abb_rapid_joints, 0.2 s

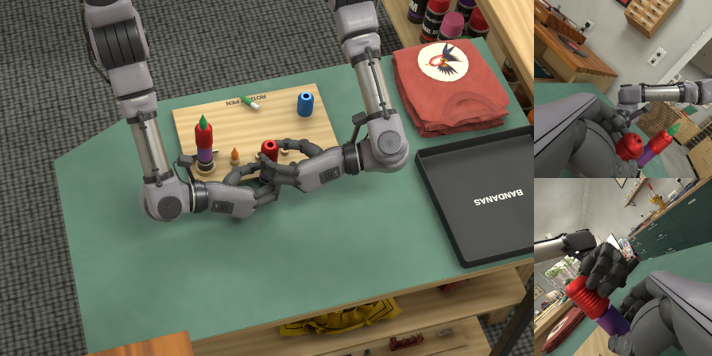R joints 7 -6 39 79 -78 -50, 243 52 859, -59 78 -23, 80 61 1, 23, tips 16 28 124, 22 66 125, 5 65 125, -12 43 55, -28 40 51. L joints -1 4 69 79 -96 -32, 245 62 926, -71 -66 -24, -68 74 0, 29, tips 15 -26 124, 22 -70 125, 5 -69 125, -11 -40 61, -27 -38 56. Torso joints 679. Base. Camera 1181 -223 2321, -53 16 -83, 25 97 3
T_ROB_R: MoveAbsJ [7.4,-6.3,39.1,78.8,-77.8,-50.5], vmax, fine, tool0;
T_ROB_R: g_MoveTo 22.8;
T_ROB_R: Set_thumb [15.8,27.8,123.8];
T_ROB_R: Set_index [22.2,65.8,124.9];
T_ROB_R: Set_middle [5.0,65.3,124.6];
T_ROB_R: Set_ring [-11.8,42.9,55.3];
T_ROB_R: Set_little [-27.8,40.3,50.7];
T_ROB_L: MoveAbsJ [-1.3,3.7,69.5,79.4,-95.8,-32.0], vmax, fine, tool0;
T_ROB_L: g_MoveTo 28.7;
T_ROB_L: Set_thumb [14.9,-25.7,123.8];
T_ROB_L: Set_index [22.5,-69.5,125.3];
T_ROB_L: Set_middle [5.0,-69.4,124.6];
T_ROB_L: Set_ring [-11.4,-40.2,61.5];
T_ROB_L: Set_little [-27.2,-37.8,56.1];
Set_torso [679.2];
Set_base [0.0,0.0,0.0];

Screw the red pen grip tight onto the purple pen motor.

T_ROB_R: MoveAbsJ [7.4,-6.3,39.0,78.5,-77.7,-50.2], vmax, fine, tool0;
T_ROB_R: g_MoveTo 8.2;
T_ROB_R: Set_thumb [23.1,73.1,98.7];
T_ROB_R: Set_index [20.2,42.1,115.8];
T_ROB_R: Set_middle [5.0,41.9,113.0];
T_ROB_R: Set_ring [-11.6,42.1,55.8];
T_ROB_R: Set_little [-27.6,40.4,50.8];
T_ROB_L: MoveAbsJ [-2.0,3.6,70.3,79.5,-95.6,-31.9], vmax, fine, tool0;
T_ROB_L: Set_thumb [16.0,-25.9,123.8];
T_ROB_L: Set_index [22.5,-70.5,125.3];
T_ROB_L: Set_middle [5.0,-70.1,124.6];
T_ROB_L: Set_ring [-11.4,-40.4,61.6];
T_ROB_L: Set_little [-27.2,-37.9,56.4];
Set_base [0.1,0.1,0.0];
